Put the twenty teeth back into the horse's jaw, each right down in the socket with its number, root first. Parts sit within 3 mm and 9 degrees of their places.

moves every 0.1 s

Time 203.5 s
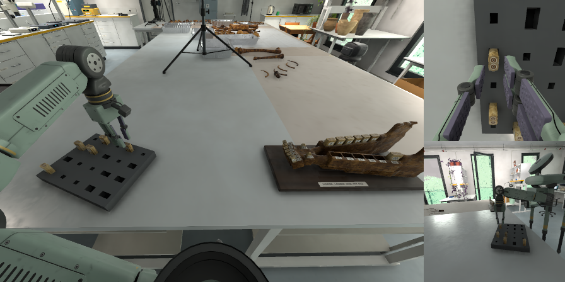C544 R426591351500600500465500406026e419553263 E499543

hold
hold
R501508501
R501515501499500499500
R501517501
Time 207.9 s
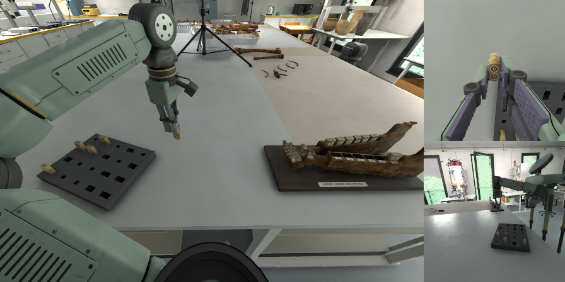C544 R477572345500600500470500404014e428539275 E499543

R559491494500497500500
R559492493e519489527
R559492493500498499500e520495532
R558493493500498499500e522500538
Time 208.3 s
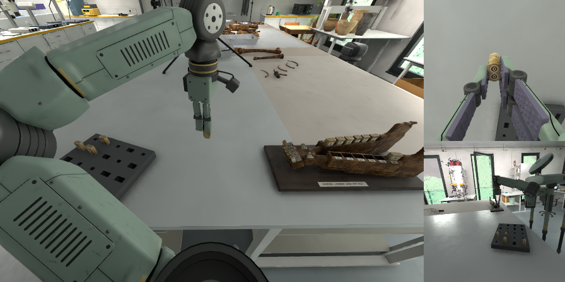C544 R502569342499600500474500404014e436534286 E499543

R558493494500498499500e526499537
R558494493500498499500e530500539
R558495494500497499500e535499537
R558496494e538501537
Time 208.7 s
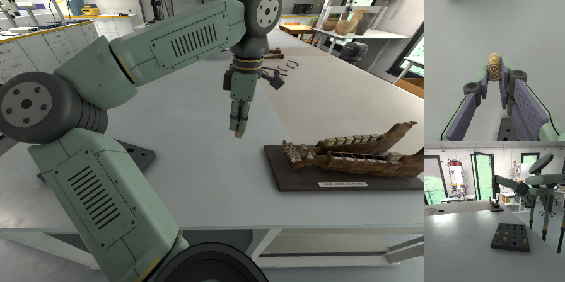C544 R525566339500600500477500403014e448533301 E499543

R559496493500498500500e542501536
R559497493500498500500e544497530
R557497494500498499500e546501529
R558498493500498499500e549500525
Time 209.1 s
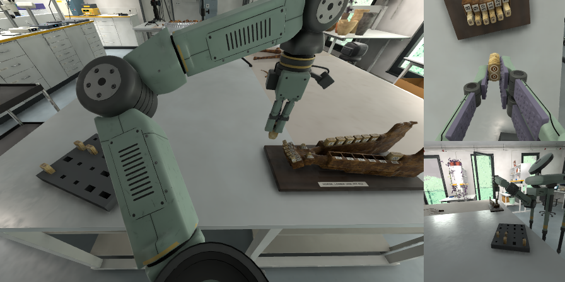C544 R549565337499600499480499402014e467533315 E499543

R559499493500498499500e552503524
R560500493501498500500e555504521
R560500493501498499500
R557501494500498499500
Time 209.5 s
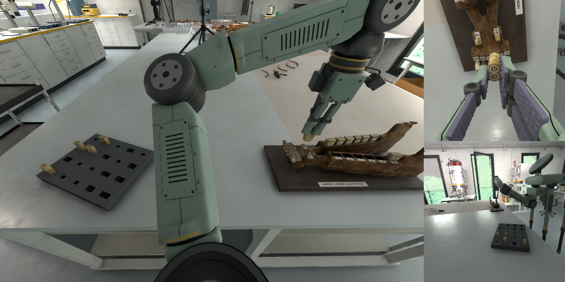C544 R574565334499600499483499401014e489534323 E499543

R558500494500498499500
R560500493501498499500
R559500493501498499500
R557500494501497499500
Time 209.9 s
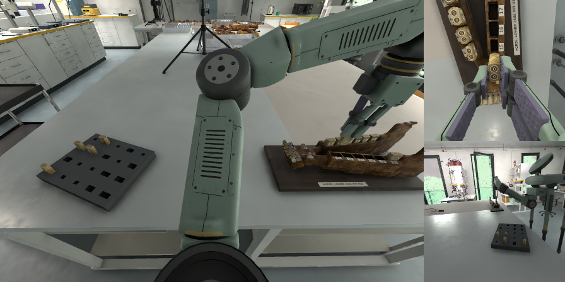C544 R598565331499600499486499401014e513532323 E499543

R557501495
R555503495501498499500
R550506495
R539511497500499499500
